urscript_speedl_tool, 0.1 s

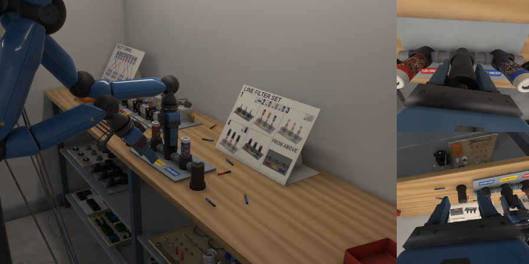R -161 545 1239, 47 82 34, -58 0 81, 63. L -109 619 1554, 0 100 0, 46 0 -89, 60. Base. Camera 711, 0 35 94, 100 0 0

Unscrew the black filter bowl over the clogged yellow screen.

speedl(in_tool([0.000, 0.000, 0.000, 0.00, 0.00, 0.00]), a=5) # right
rq_move(83) # right
speedl(in_tool([-0.002, 0.004, 0.000, -0.02, 0.04, 0.03]), a=5) # left
rq_move(149) # left
set_base([0.000, 0.001, 0.01])
